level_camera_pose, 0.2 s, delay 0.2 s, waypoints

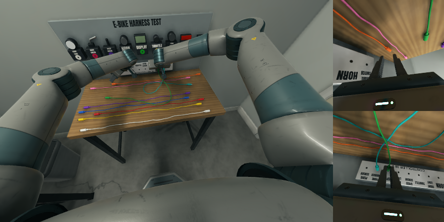R -61 470 722, -13 70 70, -98 0 -18, 12. L -375 498 650, -67 71 23, -33 0 -95, 34. Base. Camera 556, 0 81 59, 100 0 0
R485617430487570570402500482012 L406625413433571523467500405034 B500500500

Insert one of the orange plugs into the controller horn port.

R483617437487571570402500483000 L403634414433570523467500406034
